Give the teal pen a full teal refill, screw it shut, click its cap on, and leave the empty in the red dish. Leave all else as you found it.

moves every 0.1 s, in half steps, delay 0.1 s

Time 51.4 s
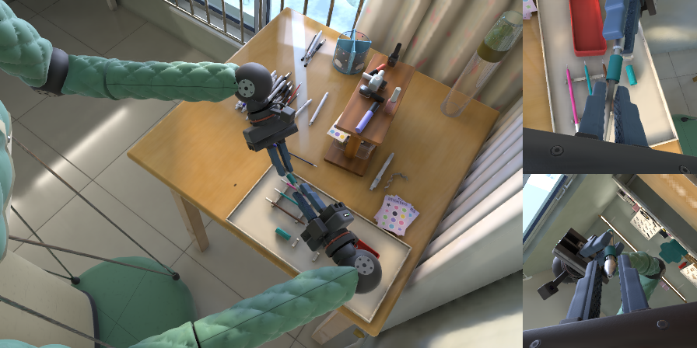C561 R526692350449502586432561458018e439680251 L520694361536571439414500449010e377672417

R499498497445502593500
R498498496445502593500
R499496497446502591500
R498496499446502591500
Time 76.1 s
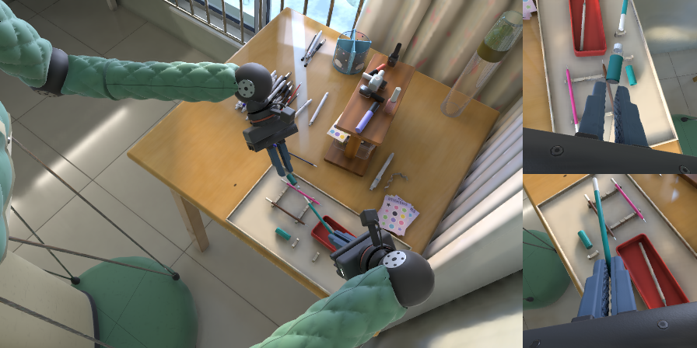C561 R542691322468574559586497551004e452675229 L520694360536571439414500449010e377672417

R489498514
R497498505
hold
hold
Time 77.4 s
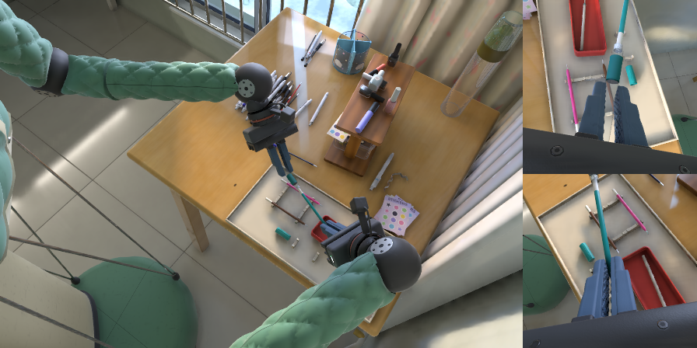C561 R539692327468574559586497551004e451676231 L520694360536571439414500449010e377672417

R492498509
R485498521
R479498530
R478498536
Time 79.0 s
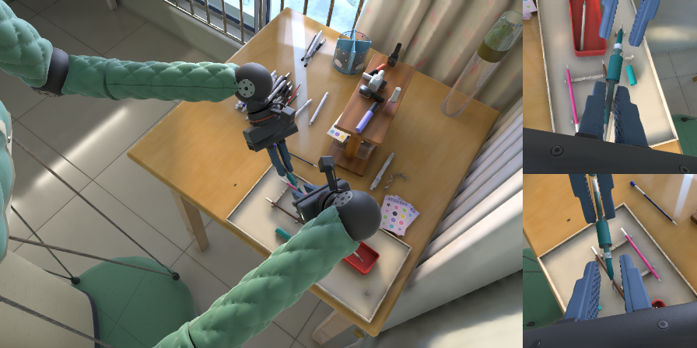C561 R527692348468574559586497551021e445678243 L520694360536571439414500449010e377672417

R517488468
R532490447498498492500
R545498431496496483500
R547512435493494477500
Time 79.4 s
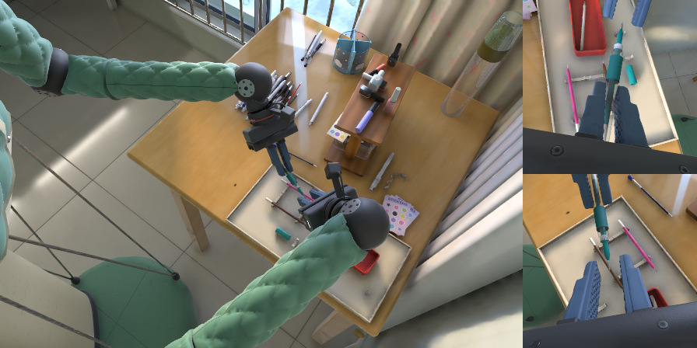C561 R534691338472577557585492553021e449677236 L520694360536571439414500449010e377672417

R545526446488490469500
R543532453487488468500
R544534452483488471500
R545536450480486471500
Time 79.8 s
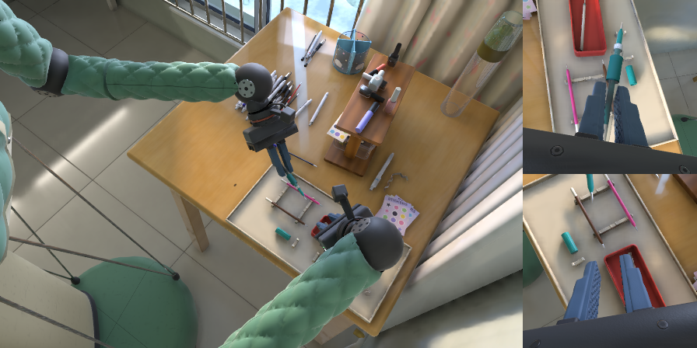C561 R543697328484586548578481560021e454674225 L520694360536571439414500449010e377672417

R542534451479484473500
R544534447477484476500
R545536446475482480500
R543536445473480483500
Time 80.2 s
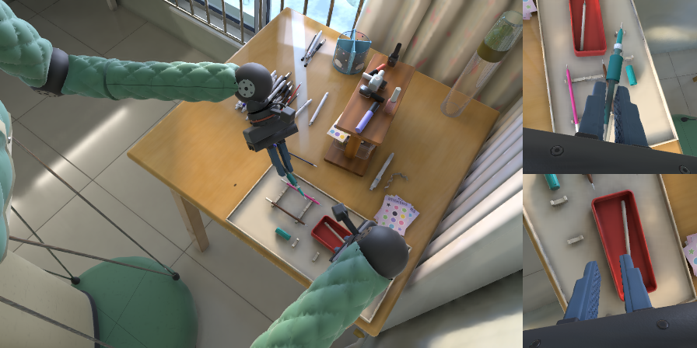C561 R553706317496595532566478572021e461669216 L520694360536571439414500449010e377672417

R545536443471480487500
R542534446471480494500
R542532446472478497500
R532526456478482498500
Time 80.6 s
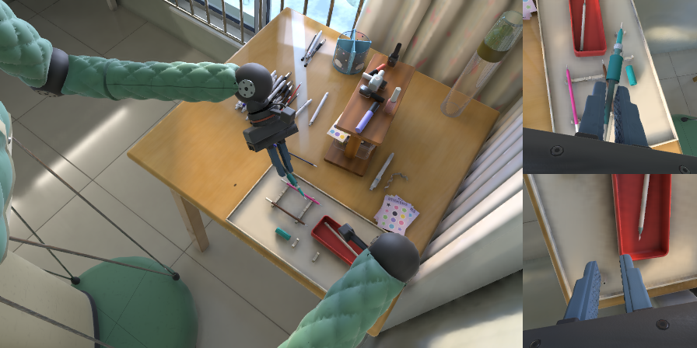C561 R563715305500599510552491585021e472663213 L520694360536571439414500449010e377672417

R522516469484488499500
R509506485
R500500496497498501500
hold
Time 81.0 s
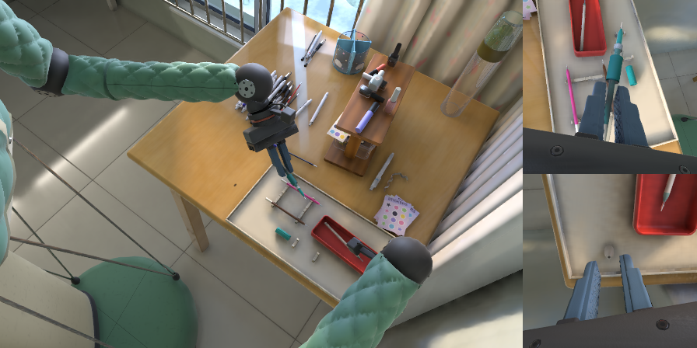C561 R567718299500600501545499589021e475661212 L520694360536571439414500449010e377672417

hold
hold
hold
R499496502
R498496503
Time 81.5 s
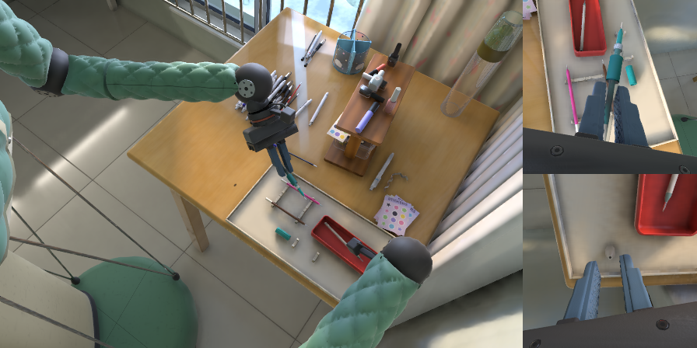C561 R567718299500600500544500590021e476661212 L520694360536571439414500449010e377672417

hold
hold
hold
R498512499e509498505
R499526497e506498509
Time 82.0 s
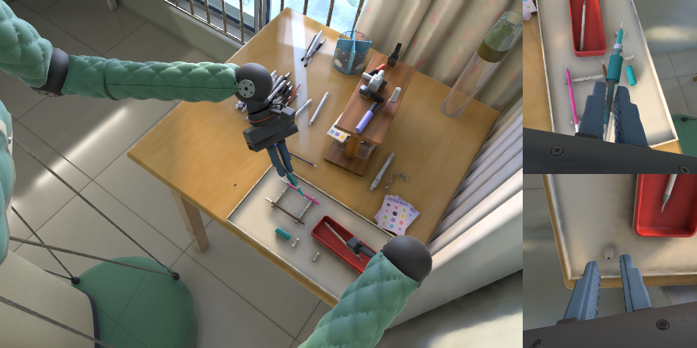C561 R567718300500600500545500590021e476661212 L520694360536571439414500449010e377672417

R499532497
R498530499
R497526498
R498518499
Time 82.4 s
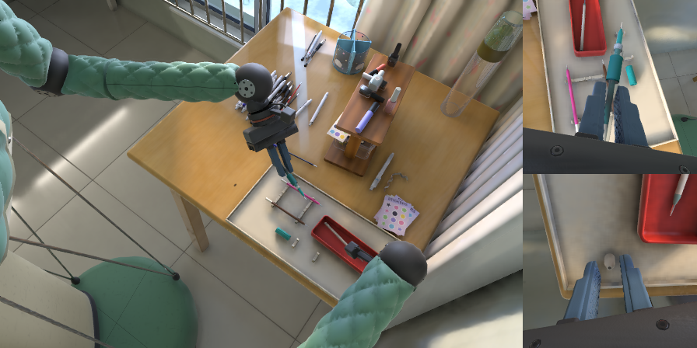C561 R567727299500600500544500590021e475662213 L520694360536571439414500449010e377672417

R498510499
hold
hold
R497496501500500500478
